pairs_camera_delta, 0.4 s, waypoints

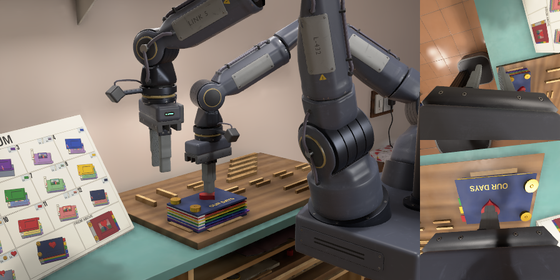R -2 114 1345, 2 97 24, -72 18 -67, 0. L -95 44 1089, 2 97 24, -42 -21 88, 34. Base. Camera 519, -2 -97 -24

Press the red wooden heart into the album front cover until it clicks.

R: position x=+12 y=-57 z=-8 rotation rx=+0.0 ry=+0.0 rz=-0.1 grip=+40 | L: position x=+0 y=+0 z=+0 | base forward=+0 left=+0 turn_left=+0.0
